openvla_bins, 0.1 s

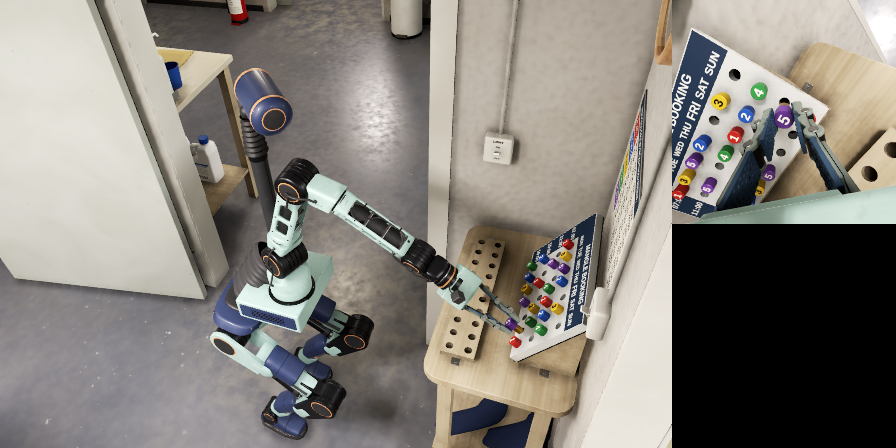R 427 242 1445, 81 58 10, -59 80 6, 24. Base. Camera 2115, -10 -73 -68

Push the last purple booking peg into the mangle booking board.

132 131 130 130 129 127 0 128 128 128
